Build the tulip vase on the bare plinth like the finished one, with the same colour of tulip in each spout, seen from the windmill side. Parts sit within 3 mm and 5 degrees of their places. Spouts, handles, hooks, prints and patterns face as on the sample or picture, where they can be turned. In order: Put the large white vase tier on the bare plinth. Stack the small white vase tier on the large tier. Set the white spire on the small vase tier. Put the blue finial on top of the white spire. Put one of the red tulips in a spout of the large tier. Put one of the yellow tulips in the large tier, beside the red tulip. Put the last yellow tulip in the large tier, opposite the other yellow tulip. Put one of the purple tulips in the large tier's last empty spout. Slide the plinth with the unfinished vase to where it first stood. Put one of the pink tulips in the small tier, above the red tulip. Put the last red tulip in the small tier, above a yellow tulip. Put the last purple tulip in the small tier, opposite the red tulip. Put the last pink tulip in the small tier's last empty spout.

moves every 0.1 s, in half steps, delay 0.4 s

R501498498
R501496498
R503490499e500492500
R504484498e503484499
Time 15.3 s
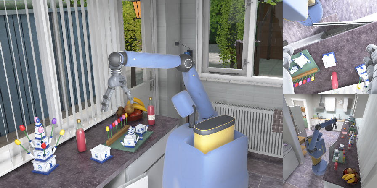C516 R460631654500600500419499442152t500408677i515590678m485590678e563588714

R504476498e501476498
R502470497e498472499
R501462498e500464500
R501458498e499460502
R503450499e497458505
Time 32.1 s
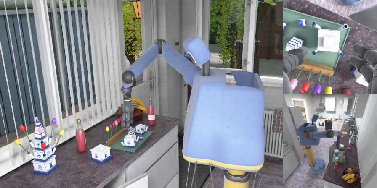C516 R467704746500600500477500403094t500441677i515557678m485557678e531575821

R502512497
hold
hold
hold
R499506497
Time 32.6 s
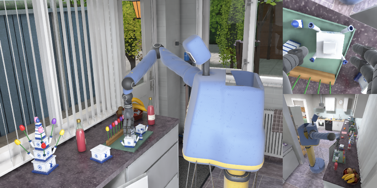C516 R468716747500600500477500403094t500441677i515557678m485557678e527583823

R498516496499502502500
R498530496
R499542497e492542509
R501546498e493558514
R501542498t500505500i500496500m500496500e494554513
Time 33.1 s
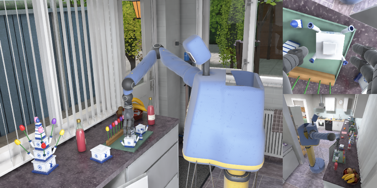C516 R468717747500600500477500403094t500441677i515557678m485557678e527584823

R502530497t500512500i500488500m500488500
R502520497t500512500i500488500m500488500
R502508497t500511500i500489500m500489500
Rt500504500i500497500m500497500
Rt500510498i500494499m500494499
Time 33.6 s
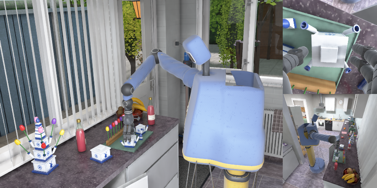C516 R467728747500600499476500403093t500442677i515557678m485557678e524594824

Rt500518496i500487498m500487498
Rt500519496i500485497m500486497
Rt500522496i500482497m500482497
Rt500520496
Rt500519497i500484498m500484498
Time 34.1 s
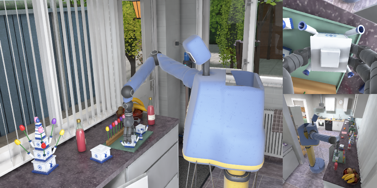C516 R467731747500600500476500403069t500454676i515545678m485545678e523597824

R502494497t500517497i500485498m500485498
R502486497i500486498m500486498
R501472496t500517497
R491452489502502501500
R478434478500504500500
R460424463500508500500e478458471
R446424452500512500500e464454460
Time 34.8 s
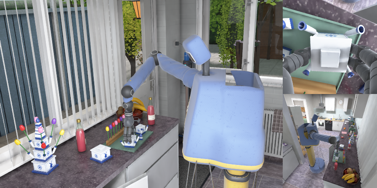C516 R467730747500600499476499403067t500455676i515544678m485544678e524596825

R436428445500514500500t500516497i500487498m500487498e456458451
R434434444501516498500
R432442440500516500500
R427452437500518500500
R423468435500518500500e437490436
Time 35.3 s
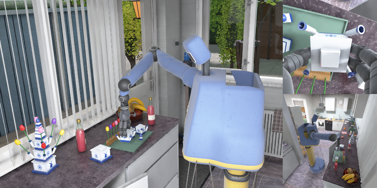C516 R459715740499600500470499405067t500455676i515544678m485544678e519587819

R421482431502518501500e435496432
R420496430501518503500e433508431
R423510432501518503500e435518432
R432518440499516502500e440524438
R444522451499512502500e451528451
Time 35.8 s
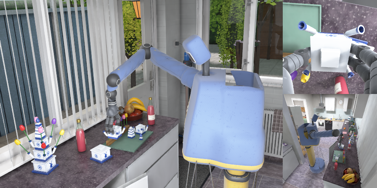C516 R440702725500600500455500410067t500455676i515544678m485544678e504580803

R464520467499508502500e468526469
R485518483501504503500e483522486
R496508495501502503500e494512498
hold
hold
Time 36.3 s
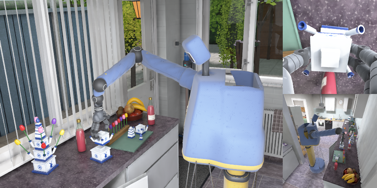C516 R420705709501600500442500418067t500455676i515544678m485544678e488583784

hold
R502496497
R503498499
R503502499
R502504501499500502500
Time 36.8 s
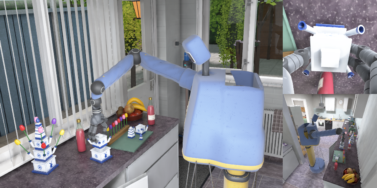C516 R418708707500600500441500420067t500455676i515544678m485544678e485585782

R502506501
R504506501
R504506498
R502506497
R501506496
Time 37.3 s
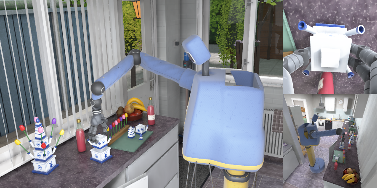C516 R417710708499600500441499420067t500455676i515544678m485544678e486586783

R501506498
R501506498
R502506497
R502506497
R502506497
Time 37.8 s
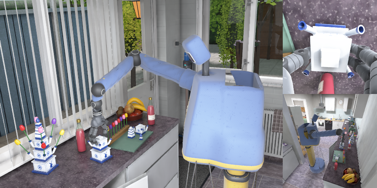C516 R418713708499600500441499420067t500455676i515544678m485544678e485588784

R502504497
R502496497
hold
hold
hold
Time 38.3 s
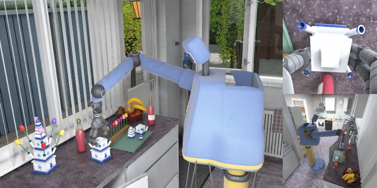C516 R418715708499600500441499420067t500455676i515544678m485544678e485590784

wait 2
Rt500510499i500492499m500492499
Rt500502500i500499500m500499500
R502494497t500499500i500501500m500501500
R502492497t500498500i500502500m500502500
R501482498t500497500i500503500m500503500
R501472498t500494500i500506500m500506500
R503458499t500487500i500511500m500511500
R508448506
R524446526t500494500
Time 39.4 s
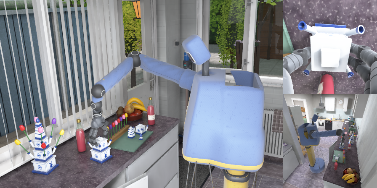C516 R418714708499600500441499420072t500452676i515546678m485546678e485590784

R540452548t500499500e545472544
R553460569e558474560
R560466576t500506500i500496500m500496500e565482568
R564472581i500495500m500495500e570490571
R564476581i500495500m500495500e573494568
